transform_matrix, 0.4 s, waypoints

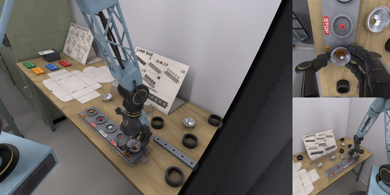R 386 -305 905, 2 -1 -100, 90 -43 2, 58, tips 0 -43 176, 30 25 178, 0 38 178, -30 24 178. Camera -55 -470 1487, 79 22 -58, 30 -95 4
matrix: 0.431 0.902 0.021 0.386 0.903 -0.430 -0.010 -0.305 0.000 0.024 -1.000 0.905; gripper: 0.058; thumb: 0.000 -0.043 0.176; index: 0.030 0.025 0.178; middle: 0.000 0.038 0.178; ring: -0.030 0.024 0.178

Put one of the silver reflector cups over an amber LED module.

matrix: 0.430 0.902 0.021 0.386 0.903 -0.430 -0.010 -0.305 0.000 0.024 -1.000 0.906; gripper: 0.060; thumb: 0.000 -0.044 0.176; index: 0.030 0.026 0.178; middle: 0.000 0.039 0.178; ring: -0.030 0.025 0.178
